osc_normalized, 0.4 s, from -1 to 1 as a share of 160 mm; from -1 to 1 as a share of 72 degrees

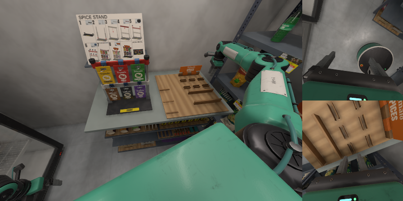R 564 -796 1005, -1 0 -100, 85 -52 -1, 32. L 344 439 822, 0 0 -100, 0 -100 0, 110. Base. Head -26 49. Camera 125 -31 1488, 59 -29 -75, -43 -90 0

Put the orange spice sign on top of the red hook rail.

[0.000, -0.008, -0.007, 0.000, 0.000, 0.000, 0.43, 0.000, -0.007, 0.004, 0.000, 0.000, 0.000, -1.00, 0.052, -0.472, 0.108, 0.000, 0.000]
